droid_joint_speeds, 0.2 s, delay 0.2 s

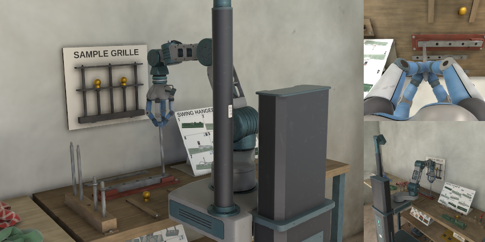R joints 53 -58 17 86 -1 78 -34, 554 -99 257, 0 0 -100, 77 64 0, 5, tips 0 -8 156, 11 0 157, 0 16 157, -12 0 157. Torso joints 590. Base. Camera -860 964 600, 76 -63 -19, -64 -77 -2

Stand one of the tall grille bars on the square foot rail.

[-0.01, 0.01, 0.02, -0.01, 0.00, -0.02, -0.01, 1.00, 0.000, 0.000, 0.005, 0.000, 0.000, 0.000, 0.000, 0.000, 0.000, 0.000, 0.000, 0.000, 0.000, 0.000, 0.000, 0.00]
